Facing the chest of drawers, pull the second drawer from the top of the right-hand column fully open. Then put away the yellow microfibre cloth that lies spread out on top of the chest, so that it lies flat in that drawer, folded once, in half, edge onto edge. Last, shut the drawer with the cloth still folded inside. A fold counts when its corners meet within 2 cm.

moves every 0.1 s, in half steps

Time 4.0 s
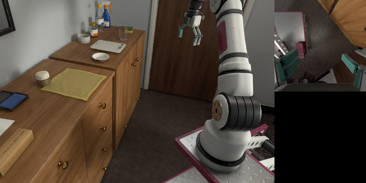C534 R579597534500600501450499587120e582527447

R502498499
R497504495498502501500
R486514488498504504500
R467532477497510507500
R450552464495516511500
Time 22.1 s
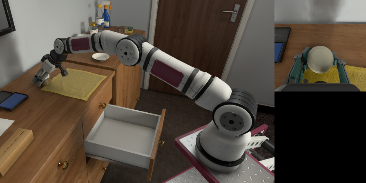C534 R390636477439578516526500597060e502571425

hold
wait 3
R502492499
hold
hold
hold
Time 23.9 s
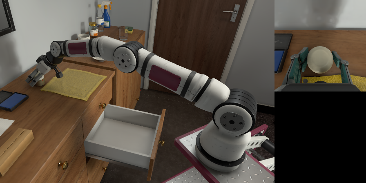C534 R383636476434573518526500597082e500577424

hold
hold
hold
R512484496
R524470493
R539450490
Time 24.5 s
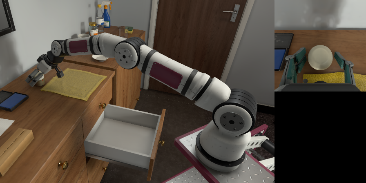C534 R385635475434573518526500597086e502571423

R551444486499500498491
R563448478496500488500
R570464468493500473477
R577484456491502455500
R581500448489504442476
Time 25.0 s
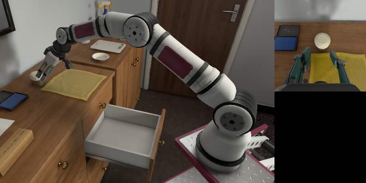C534 R402624468449585515526499596061e508550418

R583508444488506435500
R584510446488504435482
R572518452490504444500
R556528465491504455500
R532536480494502475500
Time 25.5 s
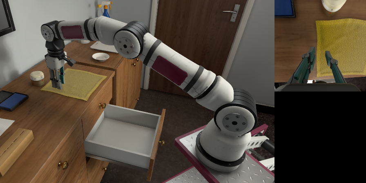C534 R420628456494600507529495596032e501559412

R515532494
R506516498500500497500
hold
R502498499
hold
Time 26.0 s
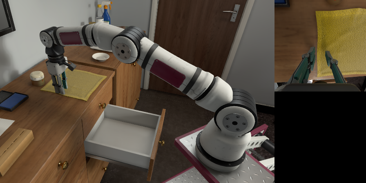C534 R422634454501600505529494596032e499561412

R502496499
hold
R502496499
R500498497
R500502497
R502506499
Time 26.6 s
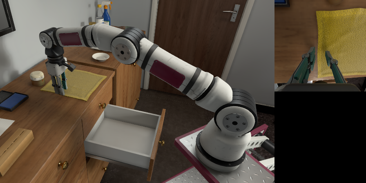C534 R422635454502600505529494596032e499562412

R503506500
R503506500
R502506499
R502508499
R502506499
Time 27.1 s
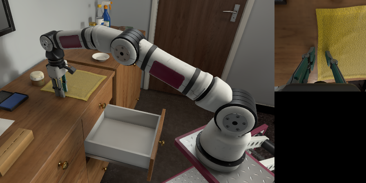C534 R422639454502600505529494596032e499563412

R503506500
R503506500
R502496499
hold
hold
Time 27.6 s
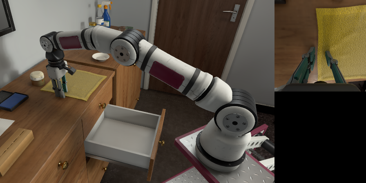C534 R422639454502600506529494596032e498564412

R503496500
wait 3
R503500500
R503502500500500500468
hold
hold
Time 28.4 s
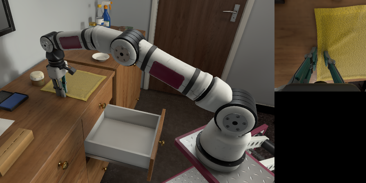C534 R422639454502600506529494596021e498564412

hold
hold
hold
R503496498
R504486502
R505472511
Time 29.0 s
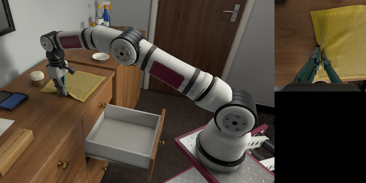C534 R422638455502600506529494596004e499563412

R510452528501500504500
R513436540
R517436552502500506500
R519448558502500506500
R520450564503498508500
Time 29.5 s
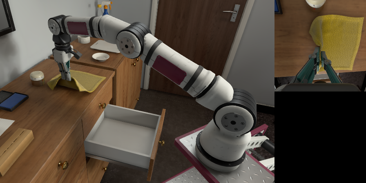C534 R426624468497600507529494596004e503559418

R521456561502498506500
R517464549503500505500
R513476532
R506486515501500502500
hold
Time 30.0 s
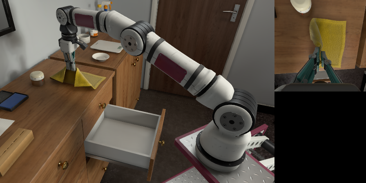C534 R429618477494599509528494596004e506560423

hold
hold
hold
hold
hold
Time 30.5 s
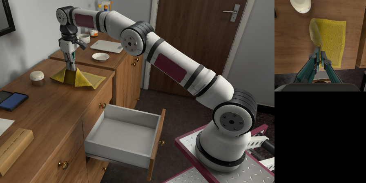C534 R429618477494599509528493596004e506560423

hold
R507502510501500502500
R511510526501500504500
R518518546501500504500
R521528561502500506500
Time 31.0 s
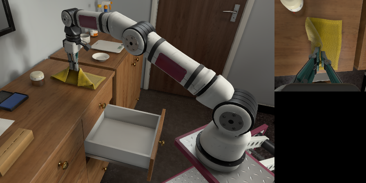C534 R431622485492599509528493596004e507560426

R522534563503500508500
R521536561503500508500
R517536552502498506500
R515536543503498505500
R512530531502500503500
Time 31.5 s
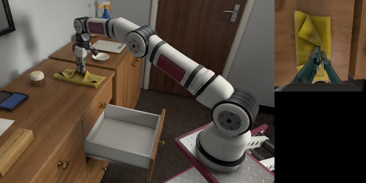C534 R436633499486598512528493596004e511566434

R509520523502500503520
R506510513
R504500502
hold
R502494499
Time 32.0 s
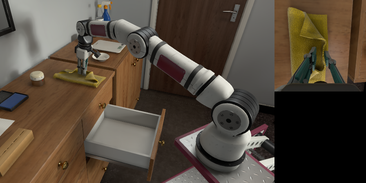C534 R437635501485598512528492596024e511568436

R502480499
R502466499500502500500
R504452499498506501503
R505446497497512502515
R508448494495532503500
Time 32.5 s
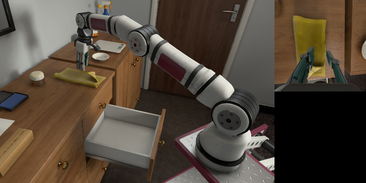C534 R437627501485598512533494594039e512566436

R511456492492550506514
R513462491491560509500
R513460491491562509516
R515460490491562509500
R515462490490564507516
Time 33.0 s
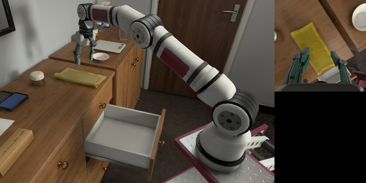C534 R440617499484598512577504564066e514556432

R515462490490562507500
R515462490491562509516
R515460490491564509500
R515460490490564510516
R513462491491562509500
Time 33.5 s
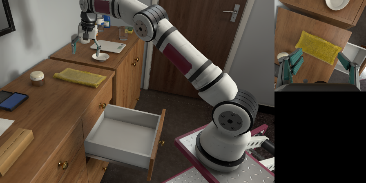C534 R443606496483598513599516503106e516547427

R513464491491556509507
R510474490492544506500
R509480496495528503500
R503488498498512501500
R504492499500504500500
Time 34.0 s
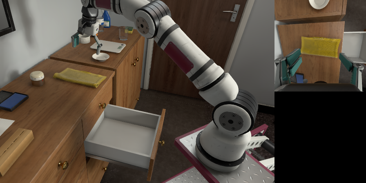C534 R445602495483598513594520473110e517543424

hold
R502496499
R502498499500500500491
R506508498499500498500
R513524498497500495468
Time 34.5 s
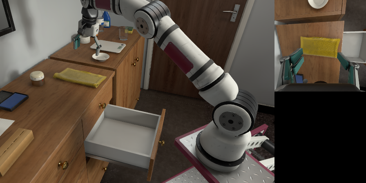C534 R445603494485598512595518473098e516543424

R525548497491502491500
R534568496488502486460
R537580494487502485473
R537584494489504484475
R528576495491504487500
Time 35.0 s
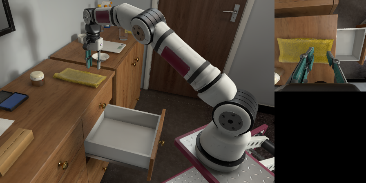C534 R453624493498600502595503469040e514550428

R518562497494502492500
R510546498
R504530499
R502512499
hold
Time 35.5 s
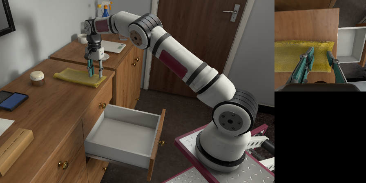C534 R455635493500600500595500469040e512555429

hold
hold
R502498499
R500500500
R500504500
R502506499
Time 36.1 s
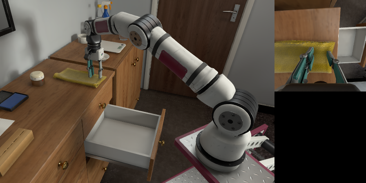C534 R455636493500600500595500469040e512556429

R503506498
R502506499
R503508500
R503508500
R502496499
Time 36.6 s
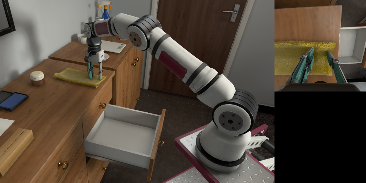C534 R455638493500600500595500469040e511556429

hold
hold
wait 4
R503500500
R503502500500500500490
R503500500500500500490
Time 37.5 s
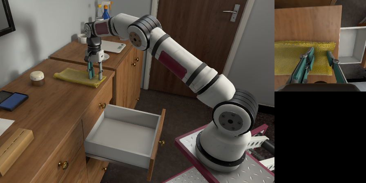C534 R455638493500600500595500469036e511556429

R503500500500500500490
R504500499500500500490
R503500498500500500490
R502500499500500500490
R502500499500500500492
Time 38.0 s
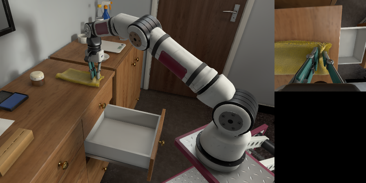C534 R454638493500600500595500469012e511556429

R504500499500500500494
R504500499500500500495
hold
R504498499
R506484498
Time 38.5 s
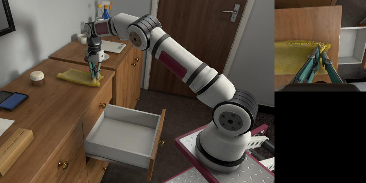C534 R455638493500600500595500469008e512556429

R506468498
R510448498500500503500
R517430496502500506500
R535420490503498515500
R549418483506496525500
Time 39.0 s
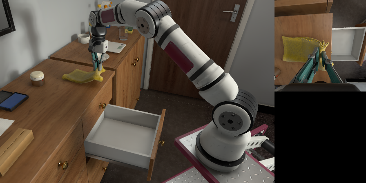C534 R460622491492600502595508470008e517543425

R559418480509496533500
R563416475511496536500
R566416476511498536500
R569424476509496538500
R570448478509496538500
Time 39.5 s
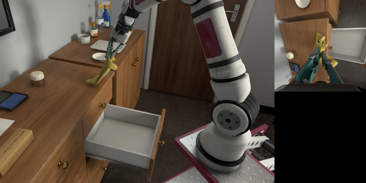C534 R477602485458590511587543476008e545514413

R567476480507496534500
R541530486505498521500
R517578496
R502600499
R501600502
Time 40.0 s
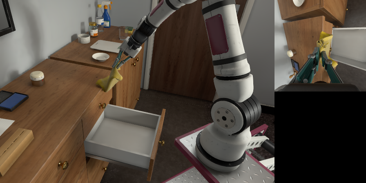C534 R484618483448584514581554479008e555511416

R502602499
R502598499
R502600499
R500598497
R500596497500498503500
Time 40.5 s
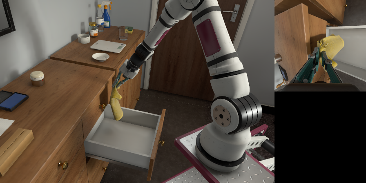C534 R484644483448584514581554478008e553523434

R500586500
R501564502e554564584
R502538499e560554568
R503514500
hold
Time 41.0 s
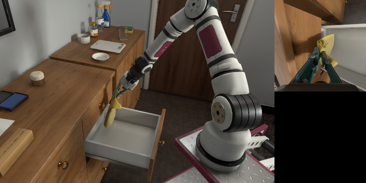C534 R484660483447584513581554479008e563538453

hold
hold
hold
hold
R498496501
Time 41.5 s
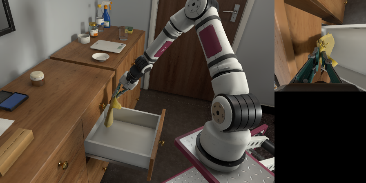C534 R484660483447584513581554479008e564538453

hold
hold
hold
hold
hold
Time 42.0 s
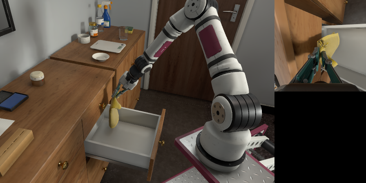C534 R483660483447584513581554479008e563538453

hold
hold
hold
R494510502501500502500
R485524503
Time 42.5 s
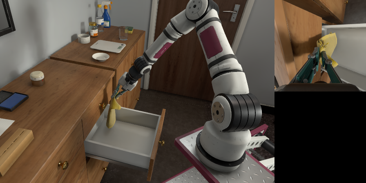C534 R482662483447584514581555479008e565541455

R477538509501502504500
R470546509502500506500
R469550512
R470552506501500504500
R490548502501500502500
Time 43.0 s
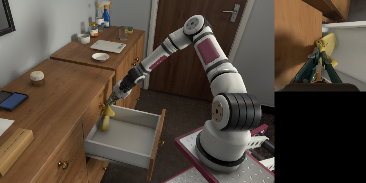C534 R475676485445582514580557479008e569562467

R515538497499500496500
R544532486496500483500e468478486
R563526482494500475500e435442463
R556518490494502475500e456462475
R541516493494502475500e490498497
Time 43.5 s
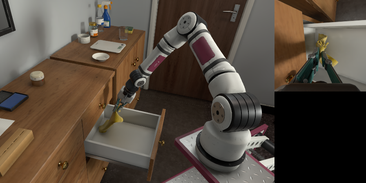C534 R486685483460591511588541476008e562559464

R536518489493500473500e507520510
R535520488492498471500e506526513
R545530488489500464500
R557544484488500452500
R566556478488498448500
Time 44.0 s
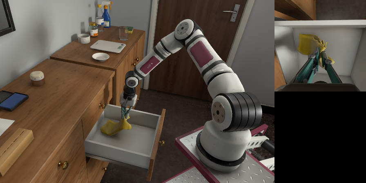C534 R498695479494600501597506475007e561567467

R567558480487500446500
R571556482487500446500
R569552483489500449500
R554550487491500460500
R533546491495500472500
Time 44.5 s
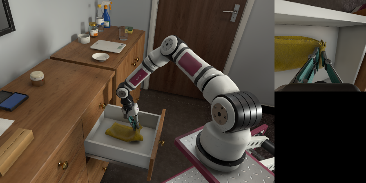C534 R514710474536593489590463476007e548585467

R517538496499500484500
R504532499
R500518503
R500504500500498500500
hold
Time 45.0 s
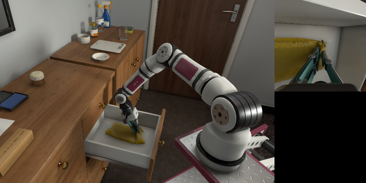C534 R515716474540591489588458477007e544593466

R502496499500500500500
hold
R500500500
R500506500
R502508499
R502508499
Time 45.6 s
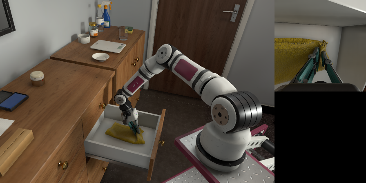C534 R515718474540591489588458477007e544594466

R502508499
R502508499
R501508502
R502496499
R502494499
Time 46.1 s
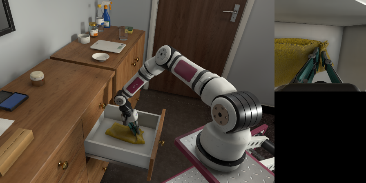C534 R515719474540591489588458477007e543596466

hold
hold
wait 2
R503498500501500502500
R503500500505500514500
R504500499508500529500
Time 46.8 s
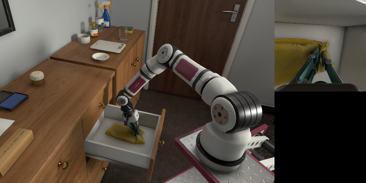C534 R515720474534594491591465476007e545594467

R506500498508500536500
R506502498509502538500
R506504498509502538500
R509504496508500536540
R518504495506500525540
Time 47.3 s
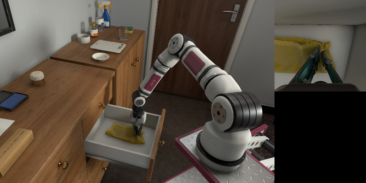C534 R517720474503600500597497474015e556583470

R530504491501500509540
R538500488500500503530
R545502488
R544500489
R533498491
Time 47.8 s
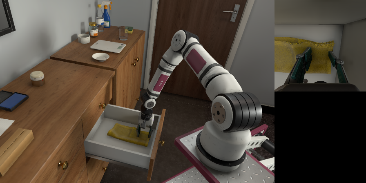C534 R527720471500600500597500474054e559578470

R519488496
R509474499
R502454499499500498503
R500438500500500500513
R496426505
